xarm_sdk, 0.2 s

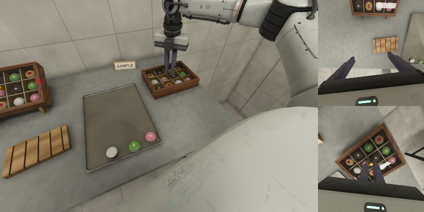R 539 -369 59, -1 0 -100, -81 -59 1, 15. L 484 290 202, 0 0 -100, 0 -100 0, 128. Head -33 49. Camera 135 -43 410, 55 -36 -76, -55 -84 0
right.set_servo_cartesian([539.3, -369.3, 59.5, 179.6, 0.1, -53.7])
right.set_gripper_position(100)
left.set_servo_cartesian([483.9, 289.6, 201.8, 180.0, 0.0, 0.0])
left.set_gripper_position(850)
head.move(-33.4, 49.2)

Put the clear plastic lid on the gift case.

right.set_servo_cartesian([539.3, -369.3, 59.5, 179.6, 0.2, -53.6])
right.set_gripper_position(266)
left.set_servo_cartesian([483.7, 289.8, 201.9, 180.0, 0.0, -0.1])
